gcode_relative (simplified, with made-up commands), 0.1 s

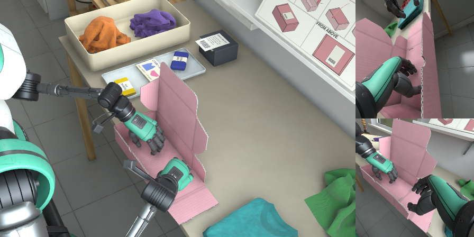R 440 -173 885, 3 46 -89, 91 35 21, 36, tips 15 22 124, 21 72 125, 4 73 126, -12 73 122, -27 75 109. L 472 22 798, 16 10 -98, -50 86 0, 43, tips 15 -18 124, 20 -74 125, 4 -77 125, -13 -77 122, -28 -79 109. Base. Camera 80 -850 1871, 36 61 -70, 87 -50 1

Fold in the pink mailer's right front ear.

T1 G91 G1 X-3.4 Y-0.7 Z0.5 A1.1 B0.5 C-3.7 S35.8
T2 G91 G1 X0.0 Y0.0 Z0.0 A0.0 B0.0 C0.0 S44.4
